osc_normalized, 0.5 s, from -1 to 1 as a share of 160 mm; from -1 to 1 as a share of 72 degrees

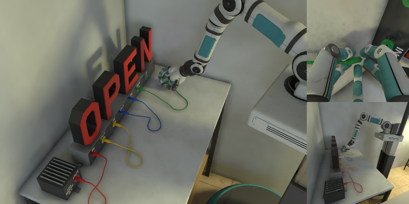R 720 -62 30, 72 13 -68, 64 -50 59, 25, tips 0 -21 147, 19 -6 146, 12 16 147, -12 16 146, -19 -6 146. Base. Camera -34 977 1117, 44 -56 -70, -78 -62 0

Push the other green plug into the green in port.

[0.000, 0.000, 0.000, 0.000, 0.000, 0.000, 0.98, 0.000, 0.064, -0.029, -0.081, 0.026, -0.039, -0.050, -0.072, -0.041, 0.047, -0.065, -0.037, 0.078, 0.021, -0.037, 0.000, 0.000, 0.000]
